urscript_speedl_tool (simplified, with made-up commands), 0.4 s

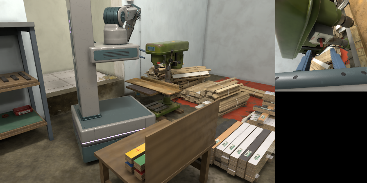R 64 285 1830, 93 35 -12, -37 87 -33, 46. Base. Camera 831, 0 33 94, 100 1 0

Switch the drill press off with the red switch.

speedl(in_tool([0.002, 0.002, 0.130, 0.00, -0.01, 0.00]), a=5)
rq_move(196)
set_base([0.000, 0.000, 0.000])
